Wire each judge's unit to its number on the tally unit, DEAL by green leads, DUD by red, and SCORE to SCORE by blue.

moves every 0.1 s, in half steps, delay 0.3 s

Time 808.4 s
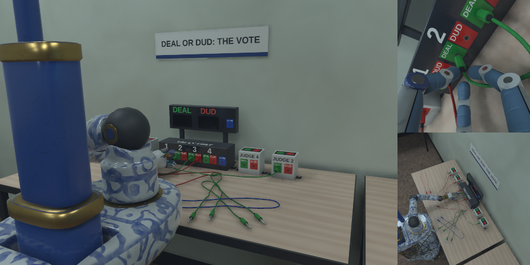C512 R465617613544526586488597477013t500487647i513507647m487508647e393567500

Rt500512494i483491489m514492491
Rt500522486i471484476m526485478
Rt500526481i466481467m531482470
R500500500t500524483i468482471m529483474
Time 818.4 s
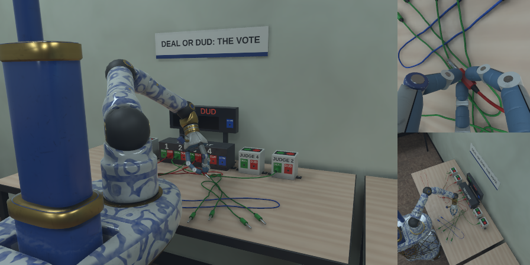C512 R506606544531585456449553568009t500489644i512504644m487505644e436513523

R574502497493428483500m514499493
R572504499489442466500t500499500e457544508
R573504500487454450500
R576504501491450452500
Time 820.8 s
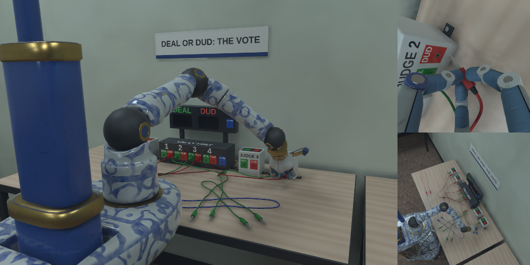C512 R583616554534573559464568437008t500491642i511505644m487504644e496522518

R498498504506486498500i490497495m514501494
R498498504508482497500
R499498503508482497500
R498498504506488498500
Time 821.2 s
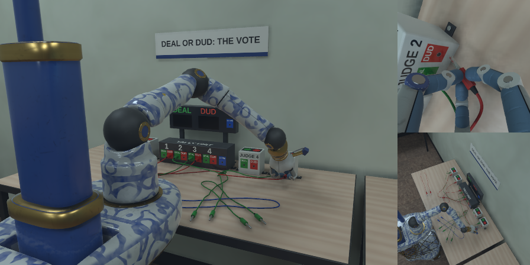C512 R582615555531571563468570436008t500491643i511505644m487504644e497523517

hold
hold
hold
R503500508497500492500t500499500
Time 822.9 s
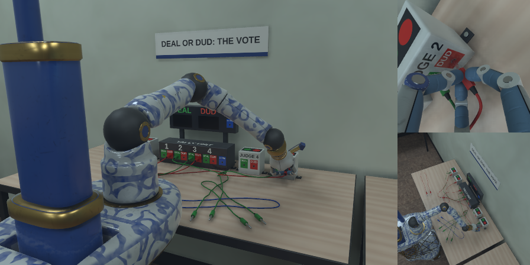C512 R585615562536568563483572432008t500491643i511505644m486504644e495526519

R507500503515500529500m518495490
R503498505503500508500t500502499
R500498507490500482500
R498498511486498469500i485494490m518496490e451500531
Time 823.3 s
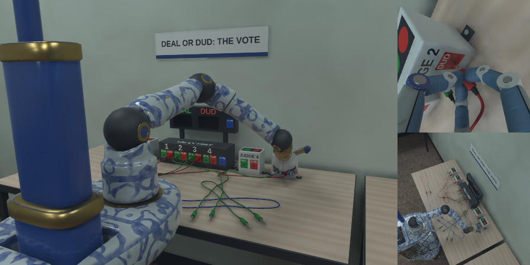C512 R586615563524568570470573439003t500494641i510504643m488503643e505527514

R498500511487500470500i484494490
R501500509497500492500t500503498
R506500505509500516500i485494491m517497491
R507500503510500518500
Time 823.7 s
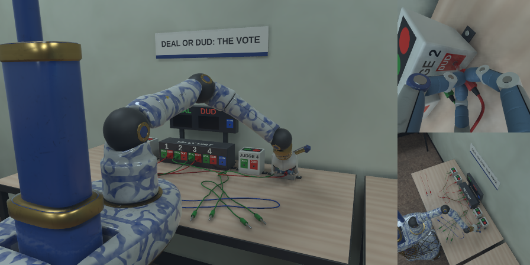C512 R586615563530569567477573436003t500495641i510504643m488503643e500527517

hold
hold
Rm517498491
Rt500502499i488496494m512497494
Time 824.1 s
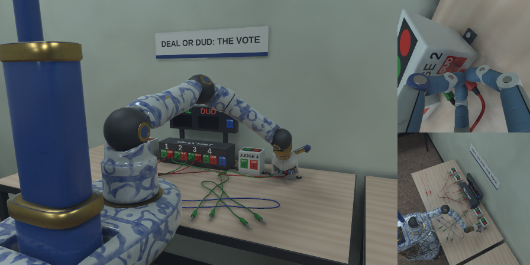C512 R586615564528568568474573437003t500495640i510504643m488503643e501528516

R500500500t500501500i496498498m505499498
Rt500499500i501500500m499500500
R499502498506500498500t500499500i501501500m499501500
R497502495513502494500t500498500i502501500m499501500
R491506487522504490500t500498500i502502500m499502500
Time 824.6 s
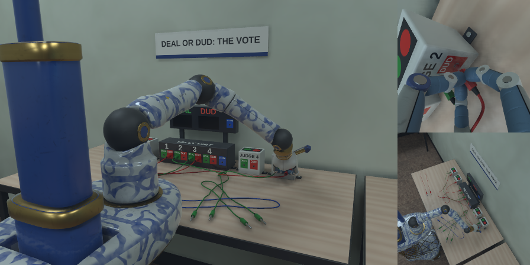C512 R586615564528568568474573437004t500494641i511504643m487503644e501528516

R485510479530504487500t500498500m499502500
R485512471535504483500
R485512471535506483500t500490506i504505503m499505503
R486510476536506485500t500496503i497501500m504502500
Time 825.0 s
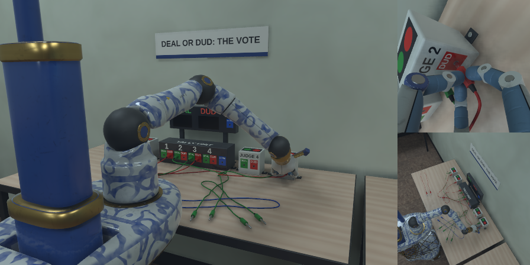C512 R584616561534555577478584450010t500492641i514505644m485504644e502529516

R488508479534504486500i496499499
R493506486522502490500t500504498i493497497m506499497
R497504495t500496502i503502502m496504503
Rm495506503
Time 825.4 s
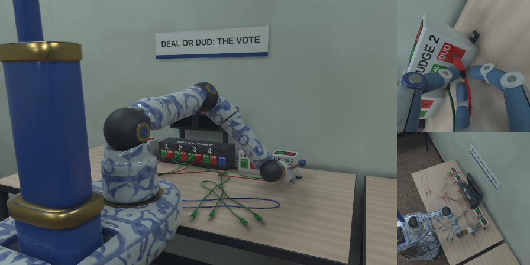C512 R582617556542530586487595473012t500486645i513507644m488505644e505536515

Rt500498502i503502503m498504503
Rt500503501i498499501m503500501
Rt500505500
Rt500505500i496498500m505499500
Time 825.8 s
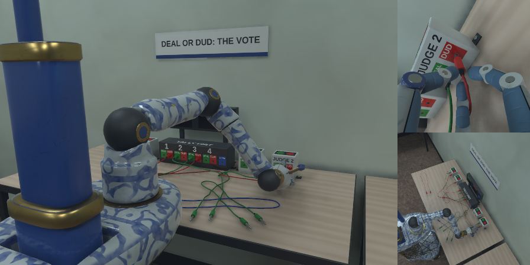C512 R582617556543526587489597477018t500483646i514508646m485507646e506538515

Rt500504500i496498500m505499500
Rt500509496i489494494m512494493
Rt500501500i499499500m503499499
Rt500506497i492495495m510495495
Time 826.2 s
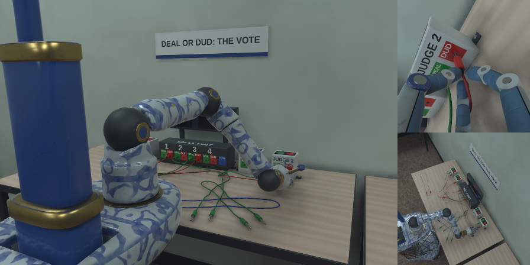C512 R582617556543526587489597477008t500489646i511506646m489505647e506538515

Rt500509495i489493493m513494493
Rt500505498i494497497m507497497
Ri493497497m507497497
R504498509t500504498i495497497m506498497
R509498520
R509496528i494497497
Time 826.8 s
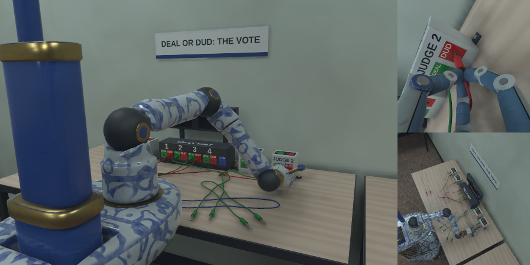C512 R582617556543526587489597477002t500491646i508504645m492503646e506538515

R510496532
R511496534i495496498
R514498537
hold
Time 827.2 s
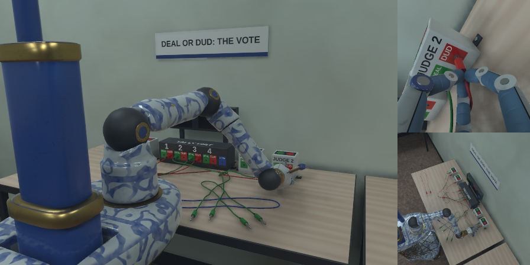C512 R583617558543526586488597477001t500493645i508506645m492504645e505538515

hold
R505500521
hold
hold
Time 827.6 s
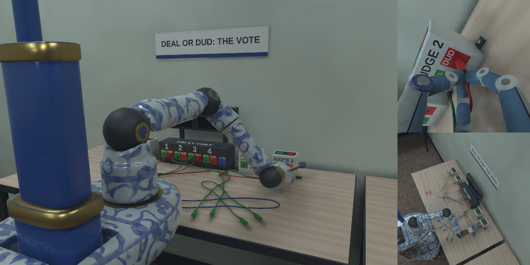C512 R584617560543526586488596476001t500493644i507507644m491504645e505538515

hold
R502500510
R500500500i496495499
R499500498t500498500i499497500m503499498
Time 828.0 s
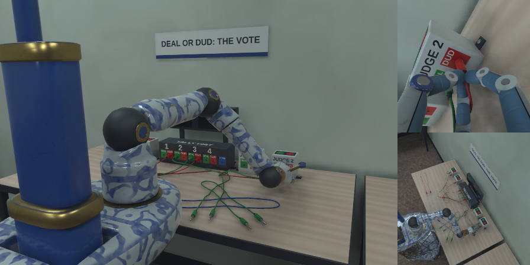C512 R584617560543526586488596476001t500493644i507507644m491504645e505538515

R498500497t500492501i506501501m496504500
R498500497t500487502i511504502m491507501
R495496493i512505502m491507501
R487476477i508504502m491507502
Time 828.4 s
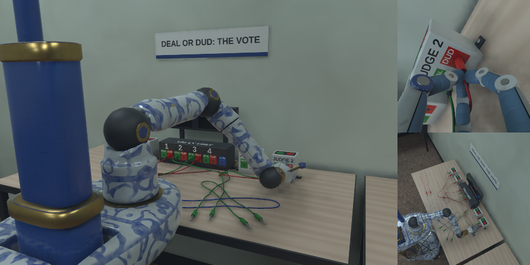C512 R584617560543526587488597477002t500492645i507506644m491503646e505538515

R480454465i503502501m494505501
R480442460m496504501
R481444462m500501500
R488466476m502499500
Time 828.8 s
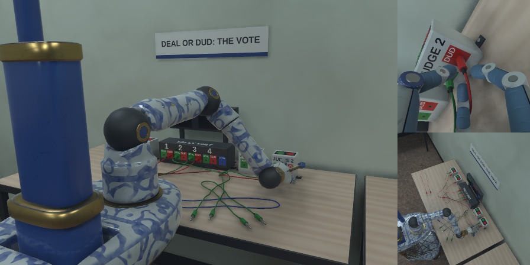C512 R582613556543526587489597477026t500480647i518510646m482510647e504533515

R497488492
Rm502498500
hold
hold
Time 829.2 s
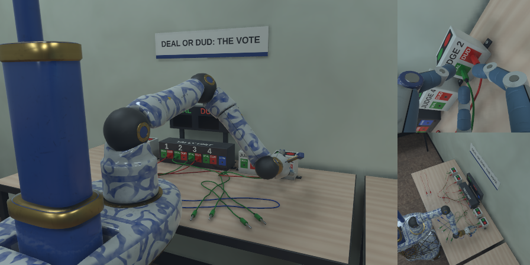C512 R579604550543526587489597477027t500479647i518511647m481512647e503526515

B500506500
B500518500
B500531500
B500540501
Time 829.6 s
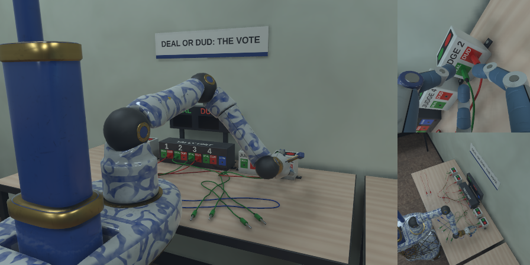C512 R578604550543526587488597477026t500479647i518511647m482510647e502526515

B501546501
B501549501
B500550500
B500546500
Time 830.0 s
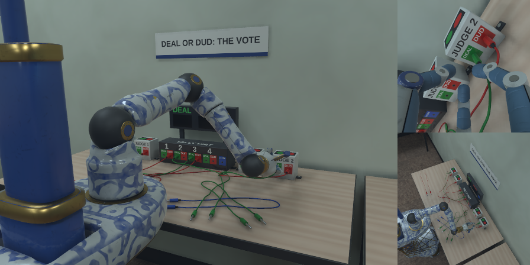C512 R563604557542526587489597477026t500479647i518511647m482510647e487526522

B500539500
B500529501
B500517501
hold
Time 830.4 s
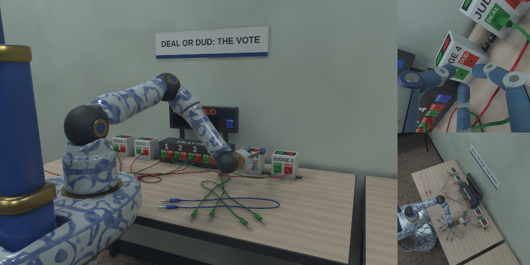C512 R545604567543526587489597477026t500479647i518511647m482510647e470526531

hold
hold
hold
R480498506493514505500
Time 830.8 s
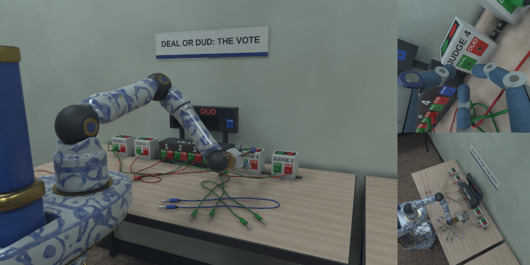C512 R541604569542526587489597477026t500479647i518511647m482510647e465526533

R460498513484530509500
R440496519479546515500
R432498520474558523500
R429498520473566528500
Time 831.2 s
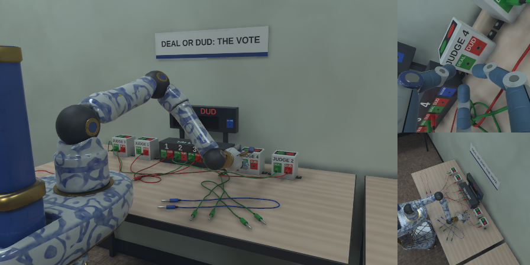C512 R538604570550532581483595473026t500479647i518511647m482510647e458521536

R429498520474570533500
R432498520476572539500
R430498522480572545500
R433498522486568551500
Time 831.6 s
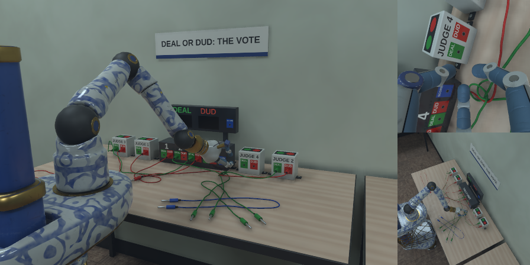C512 R524605573571555544453583471026t500479647i518511647m482510647e431506539

R437498521491564554500
R442498518497556563500e539496497
R445498516502546569500
R447496515509548562500
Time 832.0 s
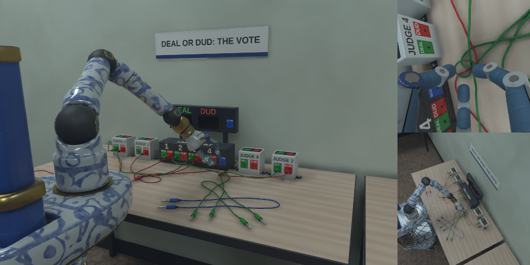C512 R510605576557582504418557496026t500479647i518511647m482510647e417506540

R449496514510556546500
R444498517507570524500
R443502515501580504500e461530522
R441502516494582492500e444544529
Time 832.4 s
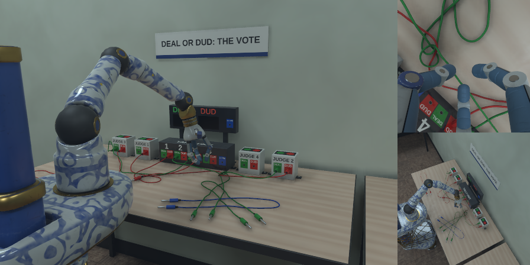C512 R497605579518598495407518532026t500479647i518511647m482510647e430504538

R442500518488582489500e452552526
R444502517483582490500e471560525
R444504517482582491500e487564523
R442504518478580493500
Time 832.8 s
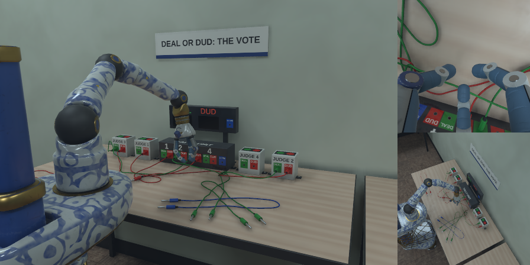C512 R486606581514598485436520574026t500479647i518511647m482510647e423509542

R441502516476580497500
R443504515477580501500
R443504515479580505500
R440504515478578508500
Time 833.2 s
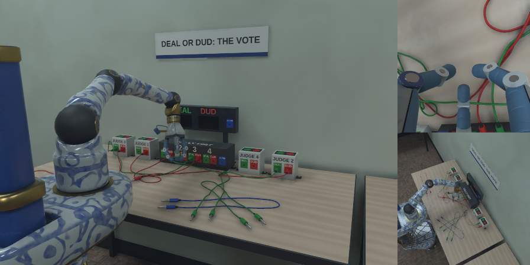C512 R471606585502592461497539592026t500479647i518511647m482510647e421526548

R437506514479578512500
R435512511483574514500
R439520506486566515500e508508497
R451532495492548513500e487500502
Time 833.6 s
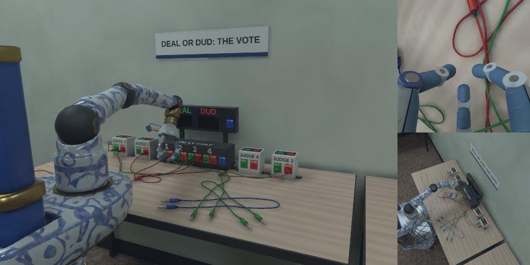C512 R456607588473584454544554572026t500479647i518511647m482510647e434537548

R465540488497526507500e472498505
R482526491499510503500e484496501
R495508496e497496499
hold
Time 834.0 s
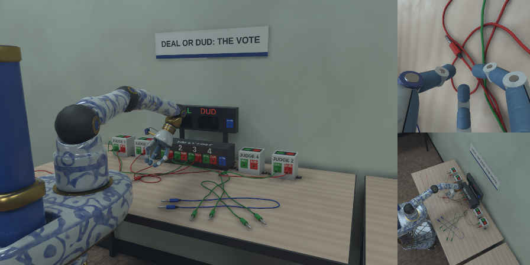C512 R445613587451578461562563548026t500479647i518511647m482510647e432538549

hold
R517480496501514502500
R530466491501528502500
R515490483501526502500
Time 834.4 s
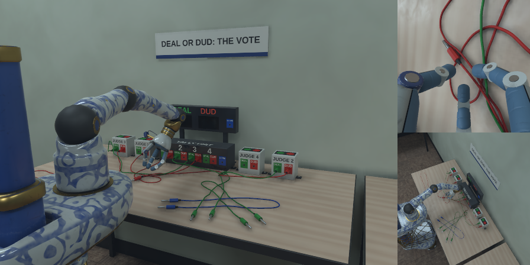C512 R444614587451578461562563547026t500479647i518511647m482510647e431537549

R491524480500518500500
R488524486
R497508495
hold
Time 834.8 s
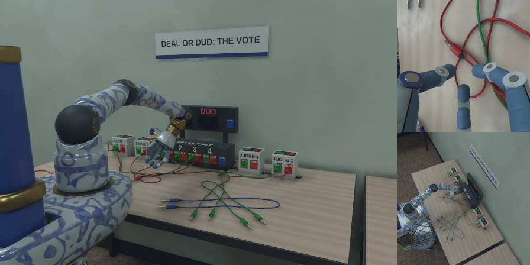C512 R446613584444577471568563536026t500479647i518511647m482510647e431531548

hold
R476508490502498499500e471494503
R455518480502496499500e452488504
R448520477500496500500e451490502
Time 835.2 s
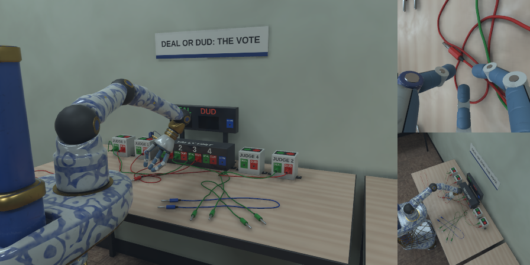C512 R446614584444578471569563536026t500479647i518511647m482510647e430531548

R459520480500496500500
R474520487
R485516493
R493512497
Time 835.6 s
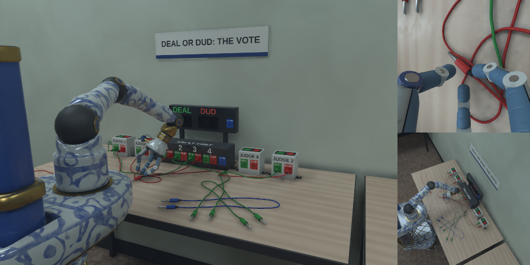C512 R437618579445578470568563538026t500479647i518511647m482510647e420529549

R497506499t500503500i497498500m502499500
R500504500t500504498i496498498m505497498
Rt500503500i498499500m503499500
R500502500t500501500i499499500m501499500
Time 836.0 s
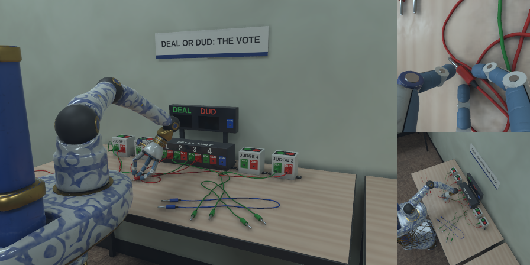C512 R434621578445578470568563538025t500480647i518510647m482510647e419530549

Rt500503499i496497498m504498498
Rt500507497i491495496m509495496
R500500500t500510496i488493494m512493494
hold
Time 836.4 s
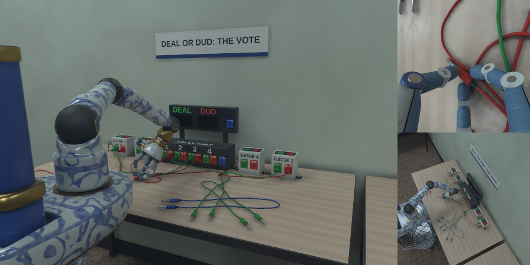C512 R435622578445578470568563538018t500483646i515508646m485508646e419530549

Rm510496495
hold
R500498500
R500490500
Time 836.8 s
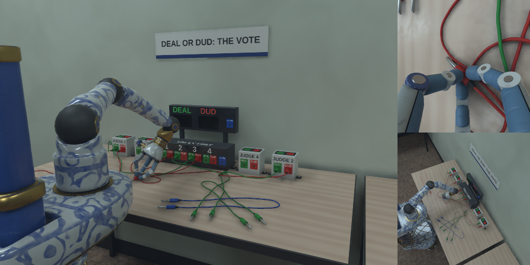C512 R435622578445578470568563538008t500490643i513505645m488505645e419530549

R503484501
R511484505
R522486511
R531488517
R533488516
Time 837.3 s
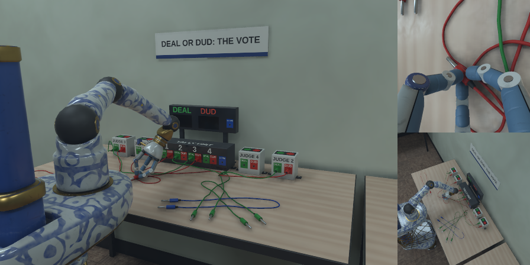C512 R435620578445578470568563538008t500491644i513505645m488505645e420529549

R525482512
R512474506
R504480502
hold
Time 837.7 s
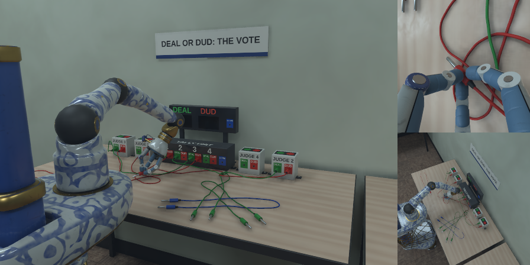C512 R441617582445578470568563538008t500491644i513505645m488505645e426530549

hold
R500500500
R499498496
R489492476e474484498
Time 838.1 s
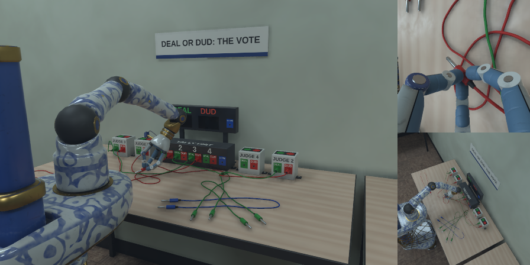C512 R442614582445578470568563538008t500491643i513505645m488505645e426529548

R475484454500496500500e455466495
R467478438498480501500e447458490
R469476434497462502500e443464488
R487476453497440502500e458488495
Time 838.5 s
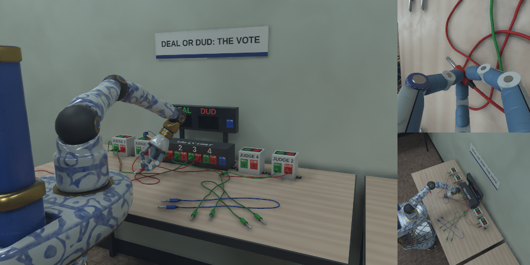C512 R440612577445578470568563539008t500491643i513505645m488505645e421525548

R507478478497424502500e472510502
R523486506494416502500
R529494524494414502500
R530498533494414502500
